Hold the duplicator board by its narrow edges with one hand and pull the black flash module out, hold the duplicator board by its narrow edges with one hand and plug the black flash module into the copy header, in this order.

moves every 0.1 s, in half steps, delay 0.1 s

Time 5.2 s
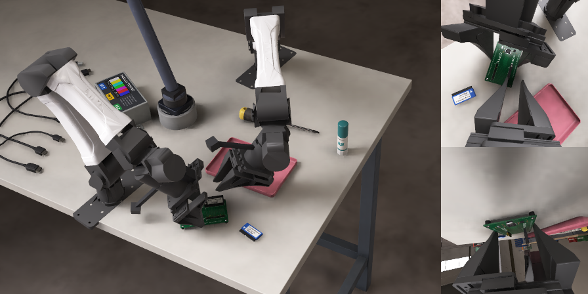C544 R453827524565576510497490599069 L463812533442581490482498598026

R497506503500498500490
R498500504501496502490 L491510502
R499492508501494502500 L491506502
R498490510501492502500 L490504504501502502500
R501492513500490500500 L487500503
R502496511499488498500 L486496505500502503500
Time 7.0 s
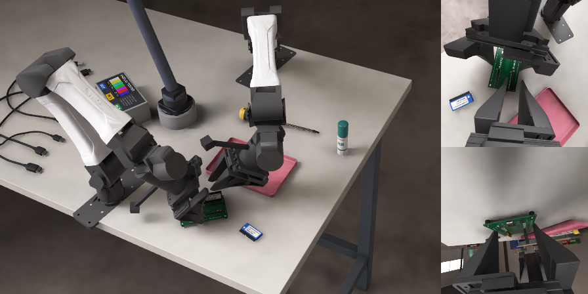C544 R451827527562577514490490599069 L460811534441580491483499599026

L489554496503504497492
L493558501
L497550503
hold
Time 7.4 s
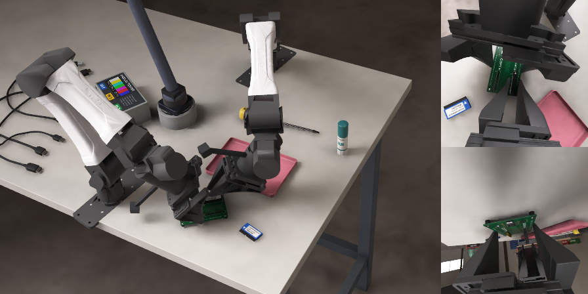C544 R451827527562577514490490599069 L458817533441581491485500599018

L498522504
hold
L497516505503502497482
hold
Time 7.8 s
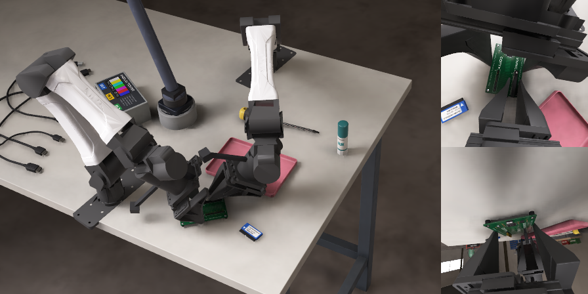C544 R451827527562577514490490599069 L458819533441581491485500599018

hold
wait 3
L493482495494502511500
L489452488486502523500
L484440488484504530500
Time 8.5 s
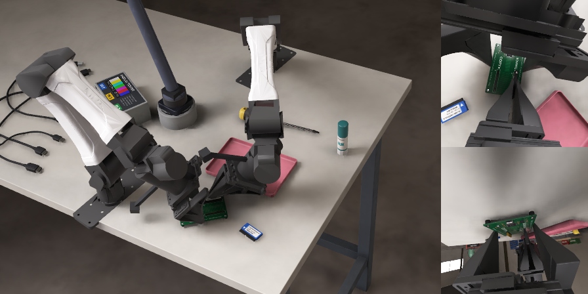C544 R451827527562577514490490599069 L459819533441580491485500599005

L484434488482504529500
L481434487483504523500
L480436486483504514500
L483438486486502502500
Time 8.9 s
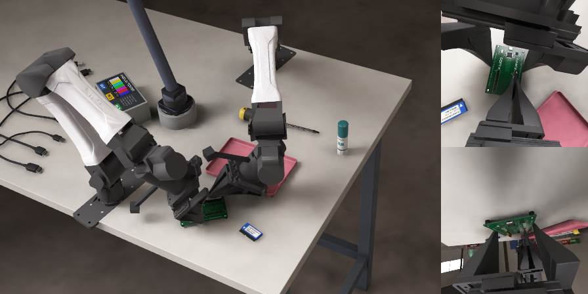C544 R451827527562577514490490599069 L458819533437577490485501599005

L481440485488502489500
L481442485488502484500
L481444485487502488500
L484444485
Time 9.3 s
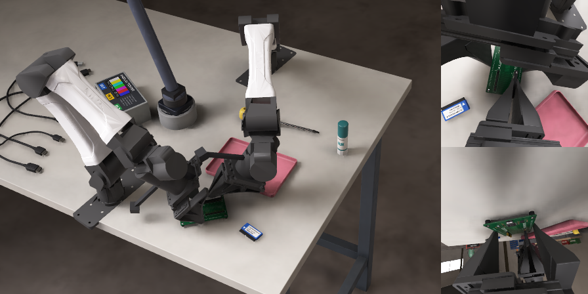C544 R451827527562577514490490599069 L458818533446584492485500599005

L484444485485502510500
L487446485484502524500
L487446488484502533500
L485446489482504531500
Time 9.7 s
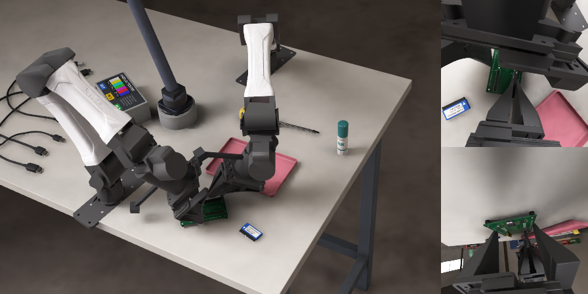C544 R451827527562577514490490599069 L458818533444583491485501599005

hold
hold
L487450488486502512500
hold
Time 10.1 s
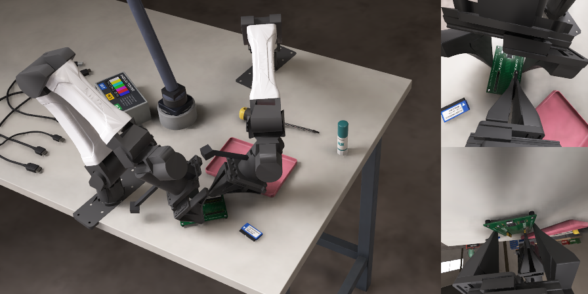C544 R451827527562577514490490599069 L458817533439579490485501599005

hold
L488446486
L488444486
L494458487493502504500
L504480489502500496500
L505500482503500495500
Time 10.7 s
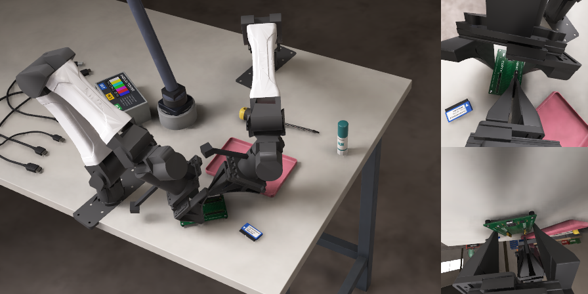C544 R451827527562577514490490599069 L458815532438578489485502599005

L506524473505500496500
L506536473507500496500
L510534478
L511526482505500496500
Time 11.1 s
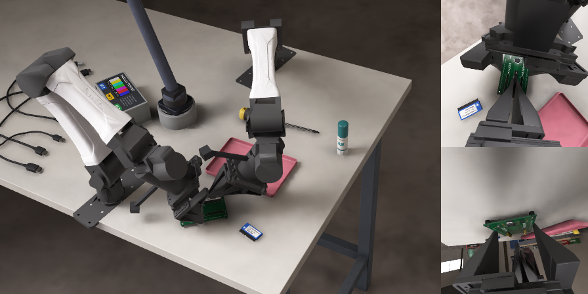C544 R451827527562577514490490599069 L459814527440579490485501599005

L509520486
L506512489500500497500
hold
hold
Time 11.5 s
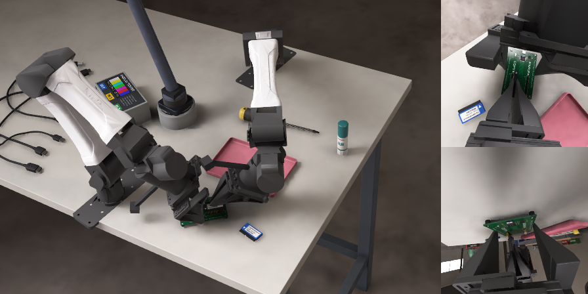C544 R451827527562577514490490599069 L460817525441580492485499599005

hold
L506512498503500497500
hold
hold
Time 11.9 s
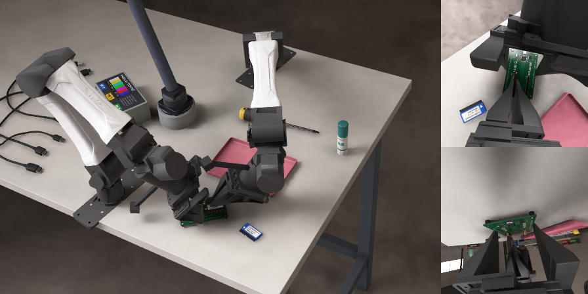C544 R451827527562577514490490599069 L460817524441581492485499599005

hold
L502512499502502499500
L502514499
L504516499
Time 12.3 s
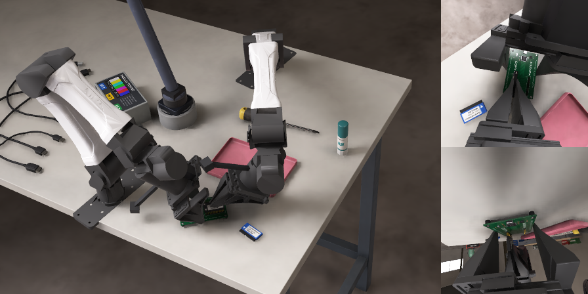C544 R451827527562577514490490599069 L460817524441581493485499599005

L504520502
L505528503505500496500
L507534505505500493500
L511534504506500492500
hold
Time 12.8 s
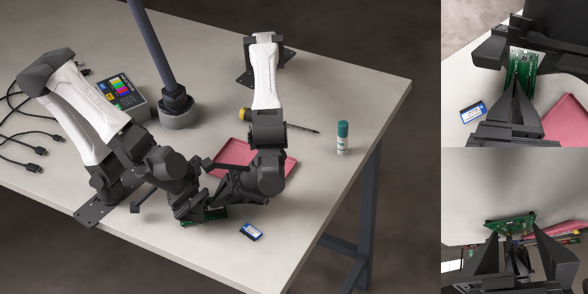C544 R451827527562577514490490599069 L460817524441580492485499599005

hold
hold
L509548508508500491500
L512562514511500488500
L520582520517498483500
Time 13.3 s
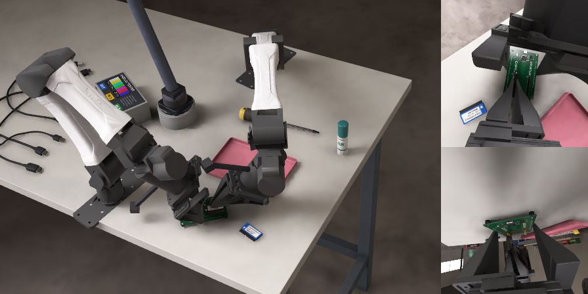C544 R451827527562577514490490599069 L460818524441580493486498599005

L529608530523498475500
L545652548534500463500
L561694567546500449500
L569724586554502440500
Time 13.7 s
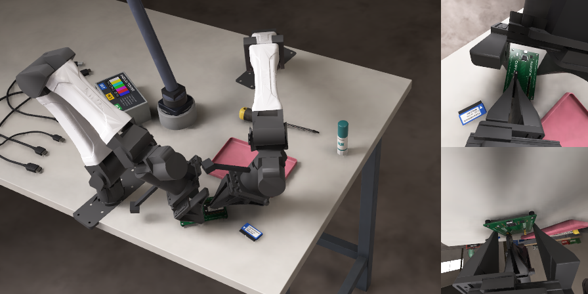C544 R451827527562577514490490599069 L460819524442581493485498599005

L581748599560504432500
L589762608566504429500
L596766613567504428500
L591766617
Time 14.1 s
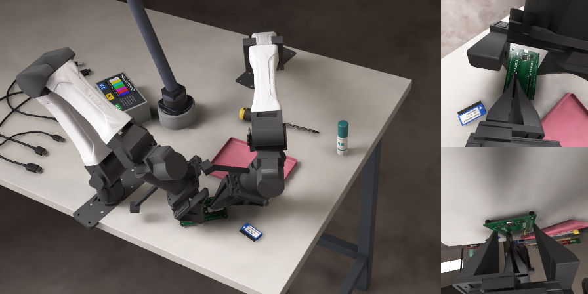C544 R451827527562577514490490599069 L460821525443582494485497599005

L586754611561504431500
L562700581548502448500
L539634548529500469500
L513550524511500488500
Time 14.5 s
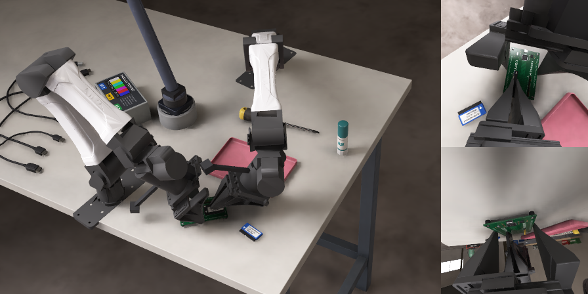C544 R451827527562577514490490599069 L460820524442581493486498599005

L491474502496500501500
L490460498493500504500
L492462497494500502500
hold
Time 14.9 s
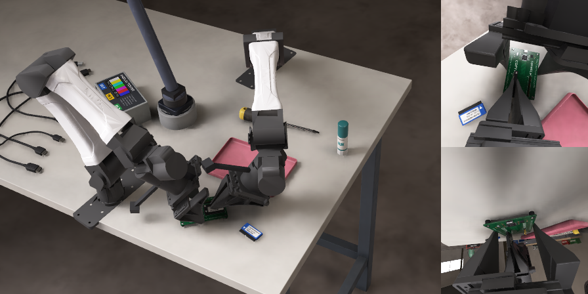C544 R451827527562577514490490599069 L459819524440580491486501599005

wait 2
R466526519506500516500 L493480501497500503500
R498502510503496500510 L495494504500500500521
R504498507502496496500 L495498507
R503500503
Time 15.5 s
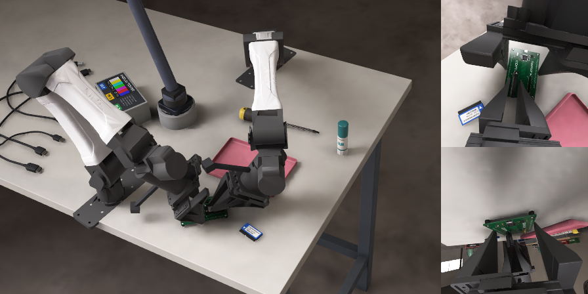C544 R452827528563576515489489599075 L459819524441580491486501599026

hold
R500498500 L496490501
R500490500 L499480498497500500500
R501476502 L504466499
